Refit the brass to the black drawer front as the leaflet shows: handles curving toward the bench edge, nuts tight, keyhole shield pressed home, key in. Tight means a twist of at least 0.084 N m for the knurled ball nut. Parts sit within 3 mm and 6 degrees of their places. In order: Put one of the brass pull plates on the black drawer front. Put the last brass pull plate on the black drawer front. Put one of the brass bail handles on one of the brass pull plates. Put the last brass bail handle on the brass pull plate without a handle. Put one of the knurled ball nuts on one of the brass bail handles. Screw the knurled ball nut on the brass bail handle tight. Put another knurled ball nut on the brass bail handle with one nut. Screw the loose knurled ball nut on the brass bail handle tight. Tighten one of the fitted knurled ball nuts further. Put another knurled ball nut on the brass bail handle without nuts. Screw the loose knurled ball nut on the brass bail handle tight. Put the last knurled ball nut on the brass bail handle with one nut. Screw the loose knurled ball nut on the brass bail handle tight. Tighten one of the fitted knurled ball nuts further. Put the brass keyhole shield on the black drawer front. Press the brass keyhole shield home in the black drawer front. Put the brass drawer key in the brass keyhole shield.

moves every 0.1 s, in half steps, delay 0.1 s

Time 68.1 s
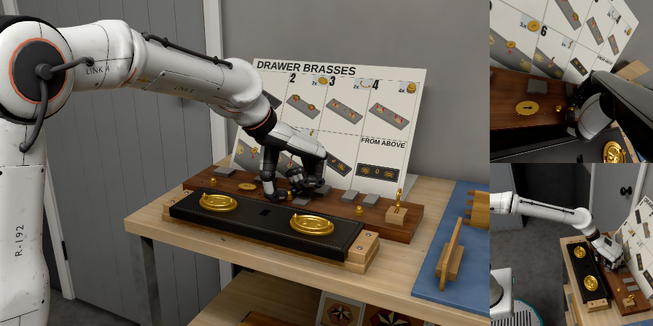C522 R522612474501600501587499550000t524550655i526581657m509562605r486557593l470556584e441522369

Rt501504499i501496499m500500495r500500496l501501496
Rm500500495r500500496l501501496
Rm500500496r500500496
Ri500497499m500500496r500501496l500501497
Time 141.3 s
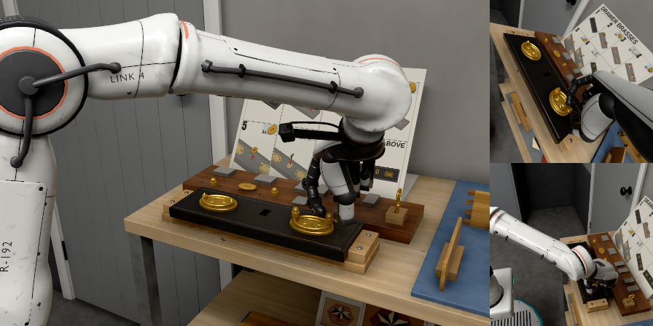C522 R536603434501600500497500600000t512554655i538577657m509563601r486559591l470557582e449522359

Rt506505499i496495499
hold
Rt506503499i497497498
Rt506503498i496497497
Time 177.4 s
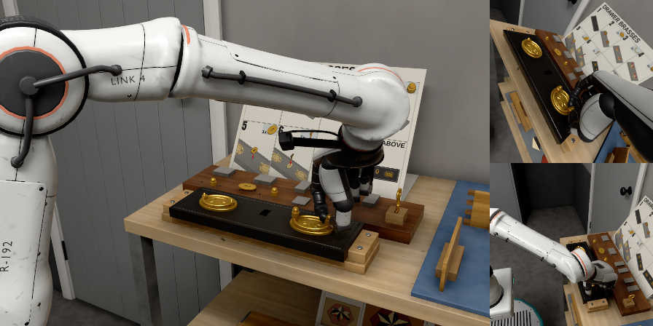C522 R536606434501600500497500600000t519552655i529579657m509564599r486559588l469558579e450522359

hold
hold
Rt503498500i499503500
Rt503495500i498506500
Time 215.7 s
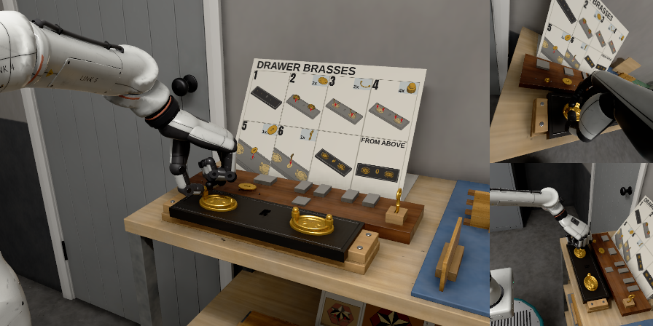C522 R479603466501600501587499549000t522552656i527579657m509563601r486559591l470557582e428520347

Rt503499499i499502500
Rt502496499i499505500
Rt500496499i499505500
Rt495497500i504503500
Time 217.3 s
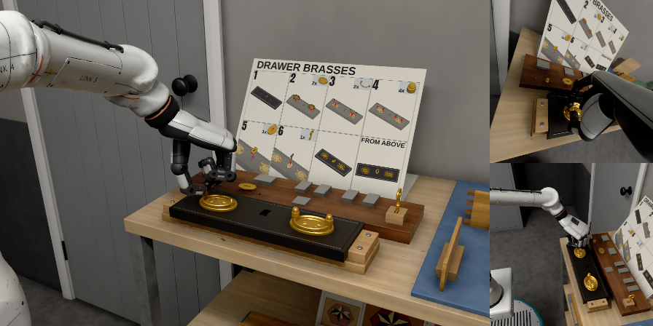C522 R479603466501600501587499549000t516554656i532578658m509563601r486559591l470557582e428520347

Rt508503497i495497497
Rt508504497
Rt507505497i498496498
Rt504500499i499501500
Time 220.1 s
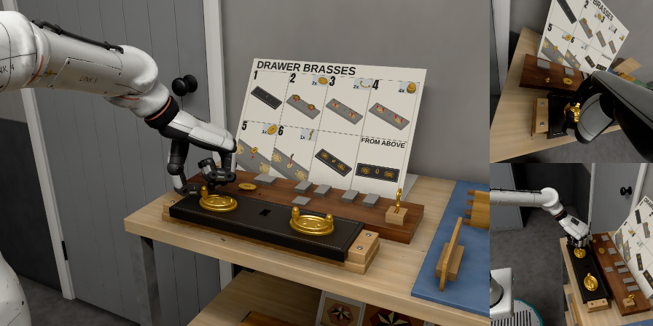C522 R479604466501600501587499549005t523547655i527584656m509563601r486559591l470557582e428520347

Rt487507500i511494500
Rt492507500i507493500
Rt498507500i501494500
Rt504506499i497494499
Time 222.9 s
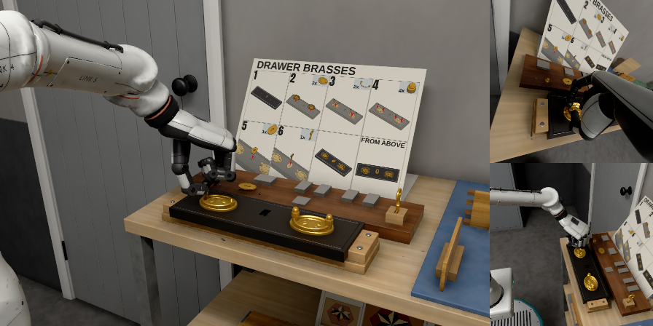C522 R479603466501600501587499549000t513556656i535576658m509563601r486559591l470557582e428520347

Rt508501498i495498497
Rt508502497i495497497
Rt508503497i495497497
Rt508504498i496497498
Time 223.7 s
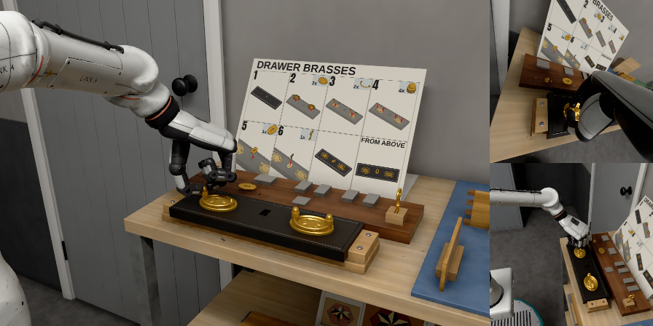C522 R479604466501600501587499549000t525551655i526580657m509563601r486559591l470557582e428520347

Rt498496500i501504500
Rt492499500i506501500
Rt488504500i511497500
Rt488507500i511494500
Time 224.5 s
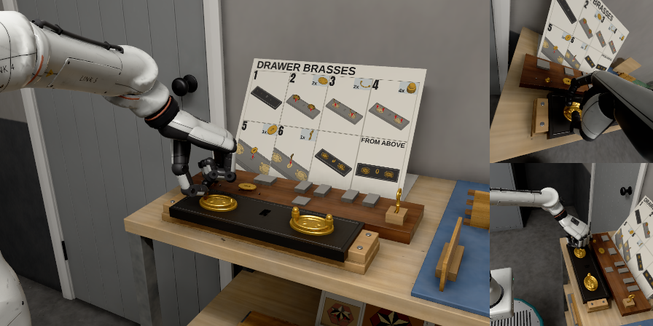C522 R479604466501600501587499549000t512557654i537575656m509563601r486559591l470557582e428520347

Rt505503500i497496499
Rt506502499i497497498
Rt507501499i496498498
Rt507501498i495498497
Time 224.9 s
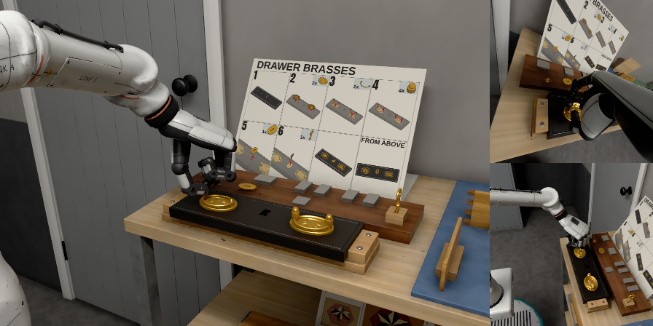C522 R479603466501600501587499549000t514556655i535577657m509563601r486559591l470557582e428520347

Rt508502498i495498497
Rt508503498i495497497
Rt508504498i496497498
Rt508504498i497496498
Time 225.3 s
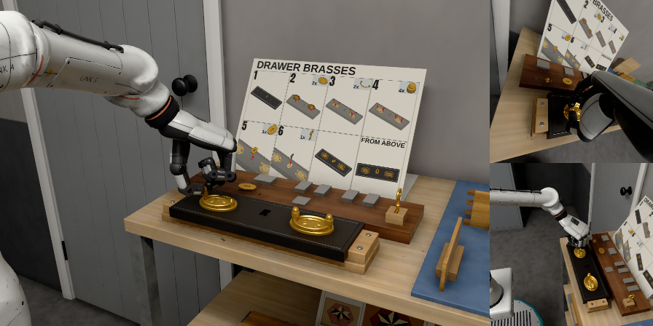C522 R479603466501600501587499549000t521552655i528579657m509563601r486559591l470557582e428520347

hold
Rt503498499i499502500
Rt501495499i499505500
Ri500505500
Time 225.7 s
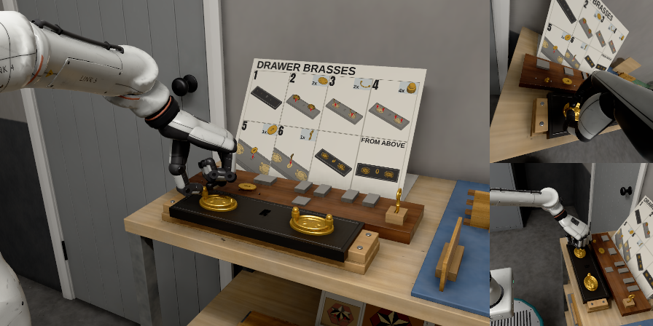C522 R479604466501600501587499549001t525550654i526581657m509563601r486559591l470557582e428520347

Rt495498500i504503500
Rt489502500i509498500
Rt487506500i512495500
Rt491507500i508493500
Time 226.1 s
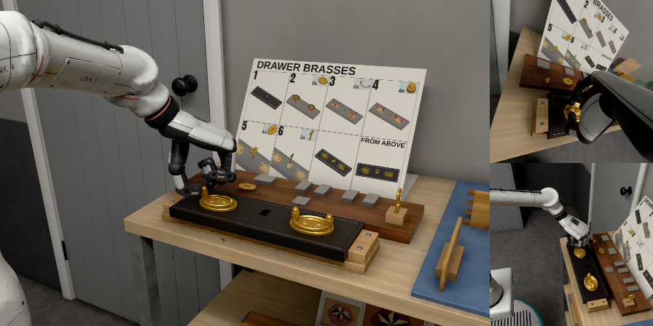C522 R479604466501600501587499549001t514550654i535582657m509563601r486559591l470557582e428520347

Rt497507500i503494499
Rt503506500i498494499
Rt505506499i495494498
Rt505503499
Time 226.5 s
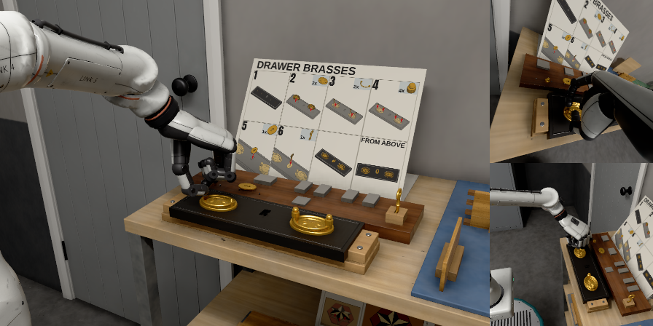C522 R479603466501600501587499549000t512557655i537575657m509563601r486559591l470557582e428520347

Rt505502499i497497499
Rt506502498i497497498
Rt507502498i496498498
Rt508502498i495498498
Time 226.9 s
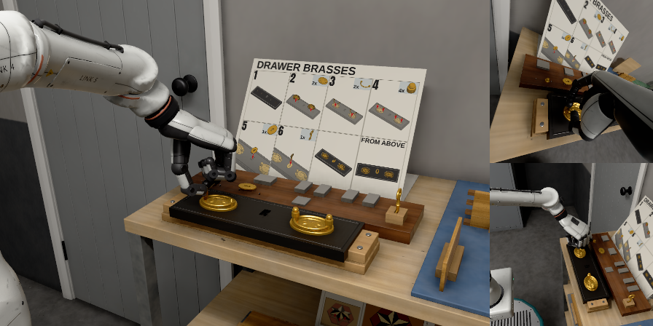C522 R479603466501600501587499549000t515554655i534577657m509563601r486559591l470557582e428520347

Rt509503497i495498497
Rt508504497i495497497
Rt507504497i496496497
Rt506505498i498496498
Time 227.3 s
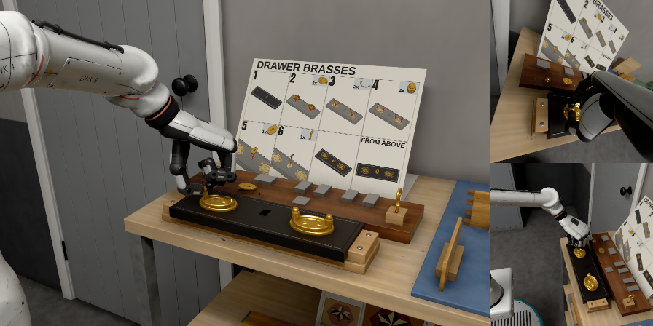C522 R479604466501600501587499549000t522552655i527579657m509563601r486559591l470557582e428520347

Rt503499500i499501500
Rt502497500i499504500
Rt501495500i499505500
Rt497496500i502504500
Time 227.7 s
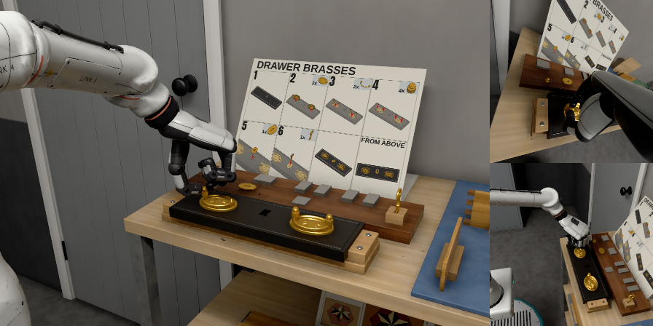C522 R479604466501600501587499549002t525549655i525583657m509563601r486559591l470557582e428520347

Rt491500500i507500500
Rt487505500i511496500
Rt488507500i510494500
Rt494507499i505494499
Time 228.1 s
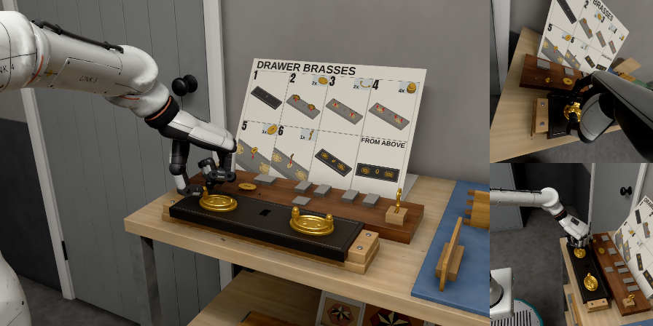C522 R479604466501600501587499549000t512552655i537580657m509563601r486559591l470557582e428520347

Rt501506499i500494499
Rt505506499i496494499
Rt506506499i496494499
Rt505502500i497497499
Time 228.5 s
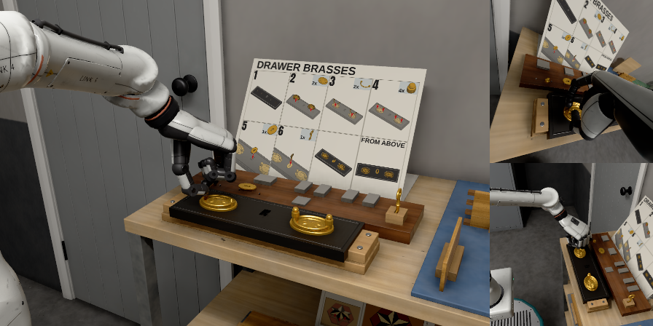C522 R479603466501600501587499549000t512558655i536575657m509563601r486559591l470557582e428520347

Rt506502499i497497498
Rt507501498i496498497
Rt508501498i495498497
Rt509502498i495498497
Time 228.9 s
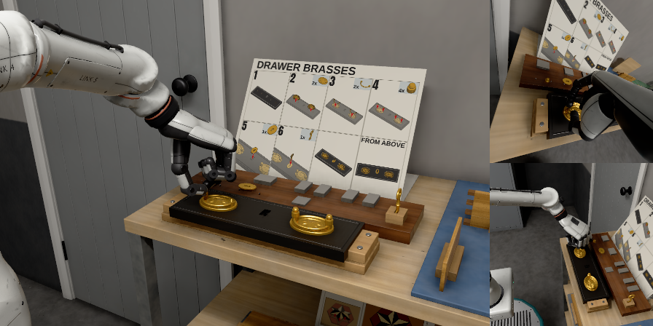C522 R479603466501600501587499549000t515554655i533578658m509563601r486559591l470557582e428520347

Rt509503498i495497497
Rt508504497i496496497
Rt507504498
Ri499496498
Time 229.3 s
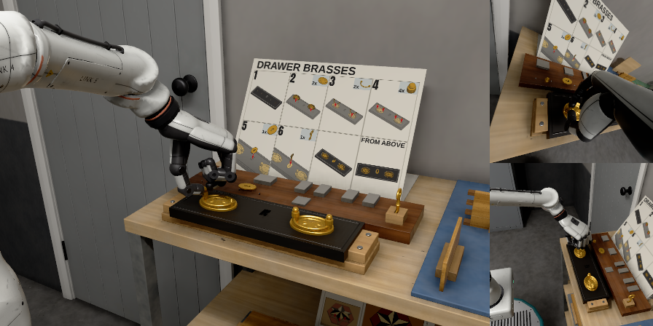C522 R479604466501600501587499549000t522552655i526579657m509563601r486559591l470557582e428520347

Rt503502498i500499498
Rt502498499i499503499
Rt502495500i500506500
Ri499505501
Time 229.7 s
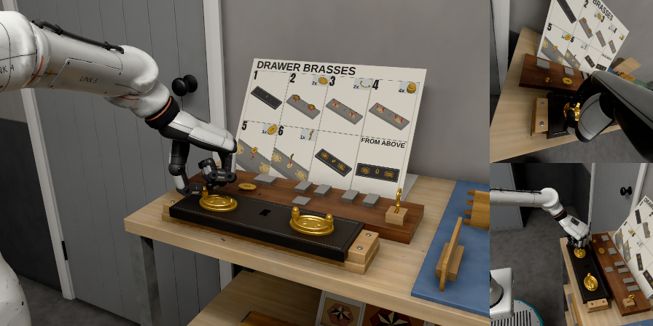C522 R479604466501600501587499549001t525550654i526582656m509563601r486559591l470557582e428520347

Rt500497500
Rt499499500
Ri501500500
Rt500501500i500501500
Rt500501500m500499502r500499501l500500501
Rm499500503r500499502l501498503
hold
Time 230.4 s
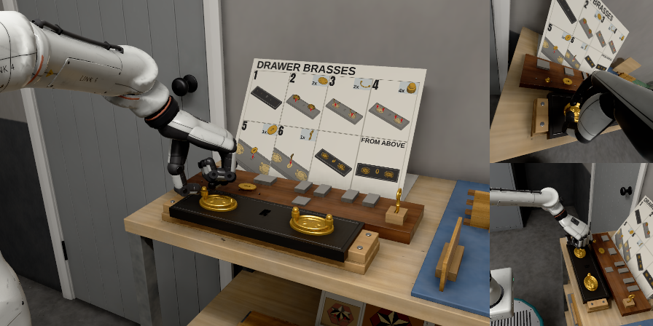C522 R479604466501600501587499549005t525548655i525586657m509562603r486558591l469557582e428520347

Rm500500502r500499502
R500500500500498503500
R500502500
hold
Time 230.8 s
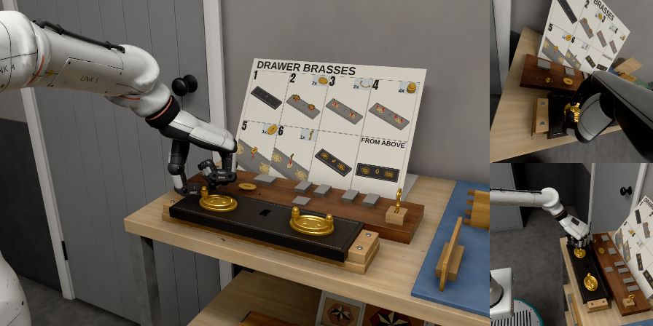C522 R479604466500600501587500550005t525548655i525586657m509562605r486557594l470555585e428520347

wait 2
Rt499505500i500495500
hold
Rt500504500i501494500
Rt500498500i501494500
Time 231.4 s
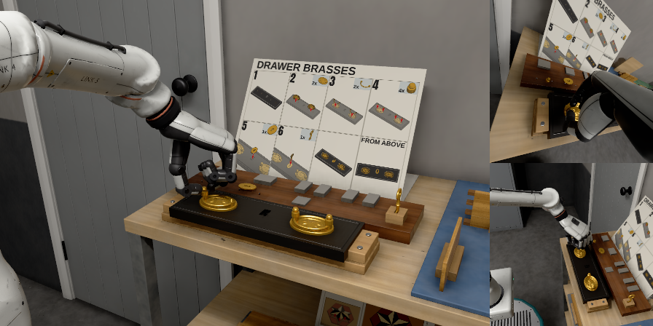C522 R479604466500600501587500550000t524551655i526582657m509562605r486557594l470555585e428520347

Ri500498499
Rt500502498i500498498m499500499r500500499l500500499
Rt501505498i501497497m500500495r500500496l500500496
Rl501500496
Rm500500495r500500496l501501496
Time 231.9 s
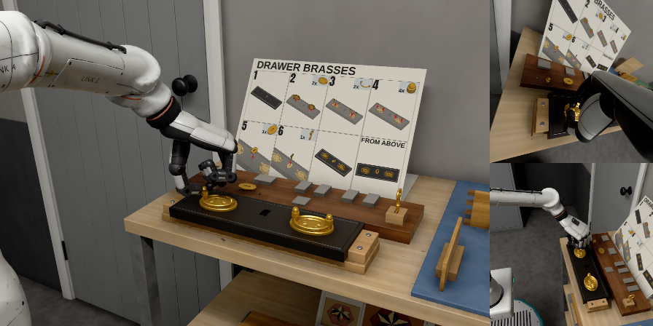C522 R479604466500600501587500550000t524551654i526579656m509562602r486557591l470555582e428520347

Ri500497499m500500496r500500496l501501496
Rm500500496r500500496
Rm500500496r499501496l500501497
Rm500500496r499501497l500501497
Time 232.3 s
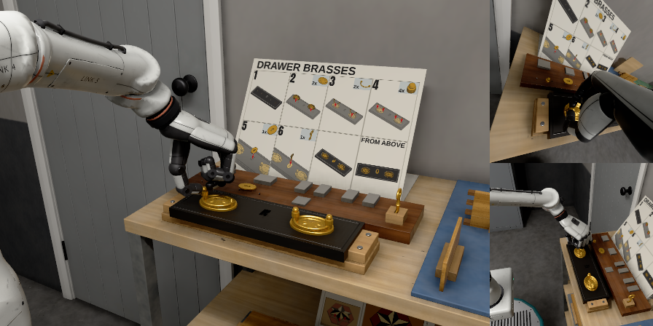C522 R479604466500600501587500550000t524551655i526579656m509562596r487557586l470556578e428520347

hold
Rm500501497r500502498l500501498
hold
hold
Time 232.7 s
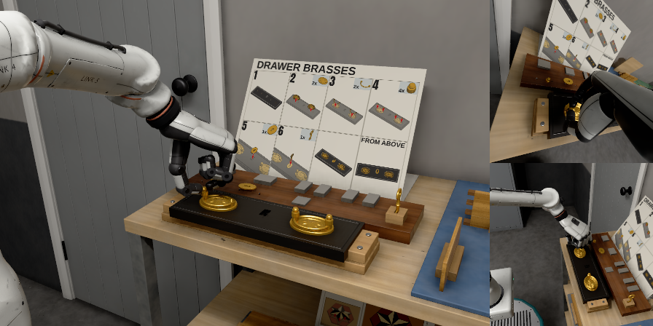C522 R479604466500600501587500550000t524551655i526579656m509563592r486559583l469558574e428520347

Rr499502499
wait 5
Rt500501499i500499499m500500502r500500502l500500501
Rt500496500i500504500m500500503r500499503l500499503
Rt498495500i501505500m500500504r500499503
Rt494497500i505503500m500500504r500499503l501499503
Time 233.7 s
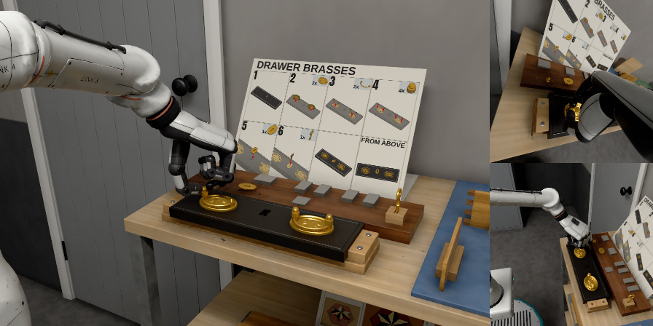C522 R479604466500600501587500550004t524548654i526583656m509563594r485559585l469557577e428520347

Rt490502500i509498500m500500503r500500503
Rt489505500i510495500m500500503l501500502
Rt493506500i507494500r500500502l501500502
Rt499506500i502495500m500500502
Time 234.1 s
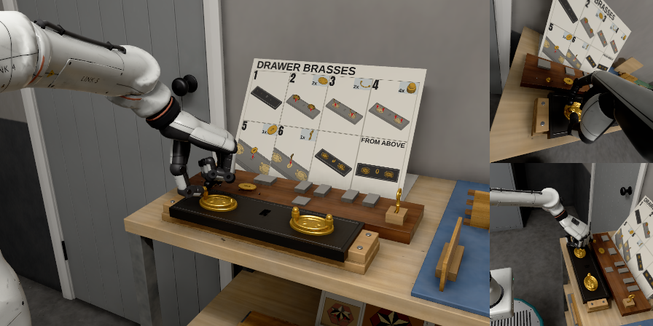C522 R479604466500600501587500550000t511552654i538579656m509563598r486559588l469557579e428520347

Rt504506499i497494499r500500502
Rt505506499i495494498m500500501l500500501
Rt504503500m500500501
Rt505503499i497497498
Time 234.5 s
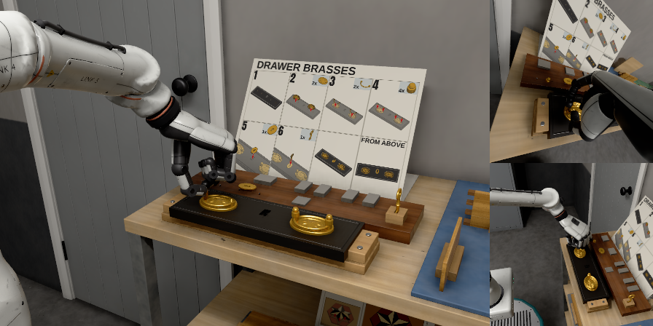C522 R479604466500600501587500550000t513555655i535576657m509563600r486559590l469556581e428520347

Rt506503499i497497498m500500501
Rt507502498i496497497
Rt507502498i495497497r500500501l501500501
Rt508503497i495497497
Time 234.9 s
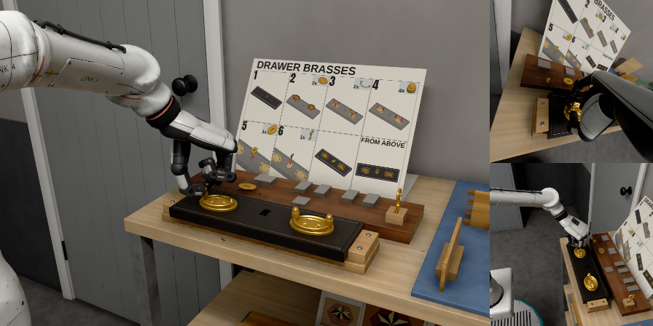C522 R479604466500600501587500550000t517553655i532578657m509563601r486559590l469556581e428520347

Rt508504497i496496497
Rt507504498i497496498
Rm500500501
Rt502499500i499501500
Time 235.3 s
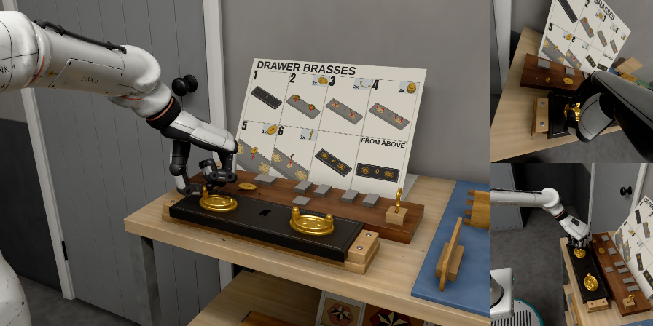C522 R479604466500600501587500550000t524551655i526579657m509563601r486559591l470556582e428520347

Rt501496499i499504499
Rt501495499i500505499
Rt497496500i503503500
Rt491500500i508500500
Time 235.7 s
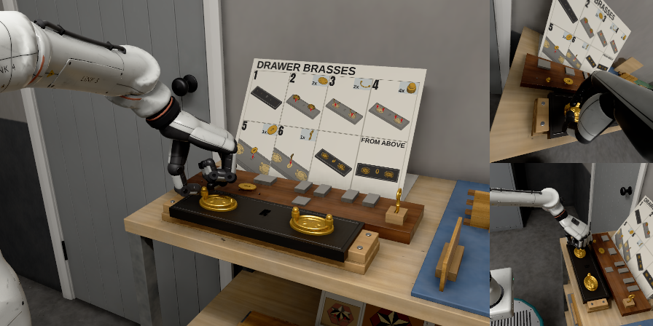C522 R479604466500600501587500550005t524547654i527584656m509563602r486559591l470556582e428520347

Rt488504500i511496500
Rt489506500i509494500
Rt496506500i504494500
Rt501507500i498494499
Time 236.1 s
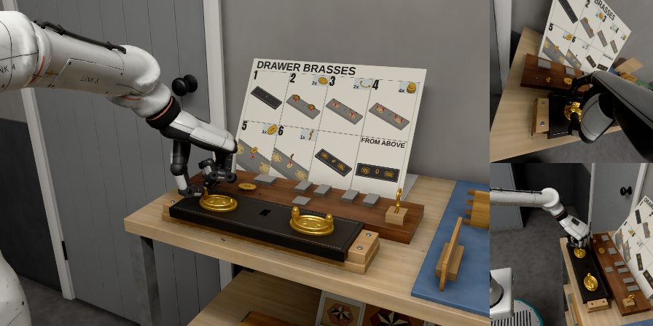C522 R479604466500600501587500550000t511552654i539578656m509563602r486559591l470556582e428520347

Rt505507499i495494498
Rt506505499
Rt505503499
Rt506502498i497497498
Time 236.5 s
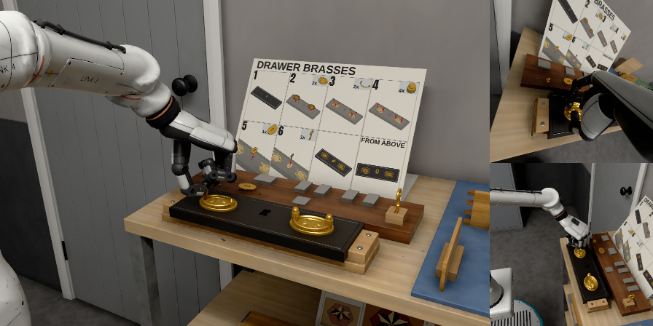C522 R479604466500600501587500550000t514555655i535576657m509563602r486559591l470556582e428520347

Rt506502498i496497498
Rt507502498i495497498
Rt507503498i495497498
Rt508503497i496497497
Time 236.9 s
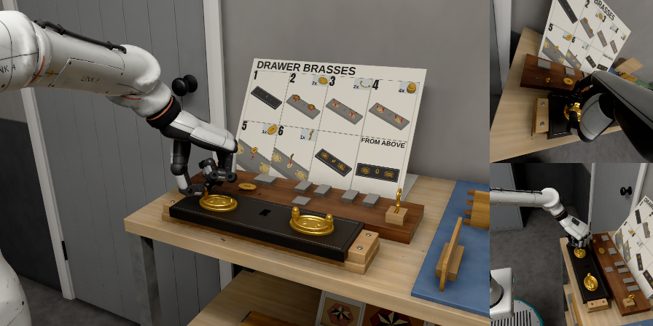C522 R479604466500600501587500550000t518552655i530579657m509563602r486559591l470556582e428520347

Rt508504497i497496497
hold
Rt503499500i499500500
Rt502497500i499503500
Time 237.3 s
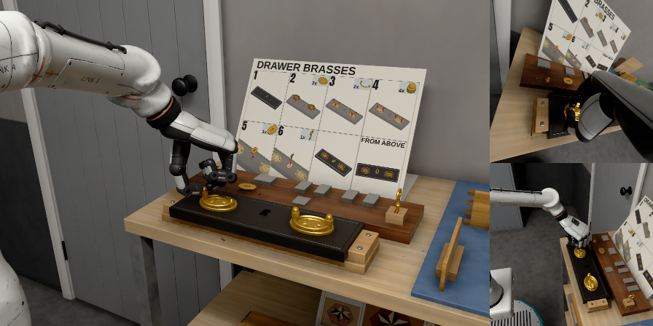C522 R479604466500600501587500550000t524551655i526579657m509563602r486559591l470556582e428520347

Rt501495500i499505500
Rt498496500i501504500
Rt493499500i506501500
Rt488503500i510497500
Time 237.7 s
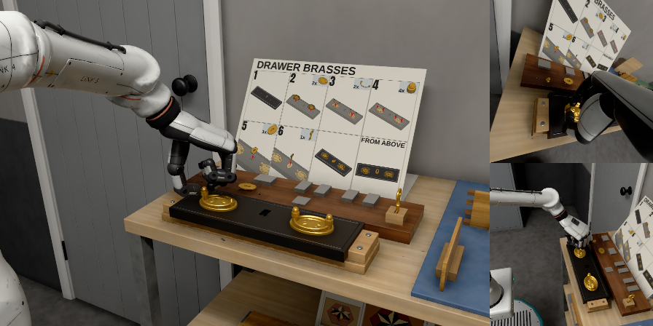C522 R479604466500600501587500550005t522547655i528584657m509563602r486559591l470556582e428520347

Rt488506500i510494500
Rt493506500
Rt499506500i500495499
Rt504506499i496494498
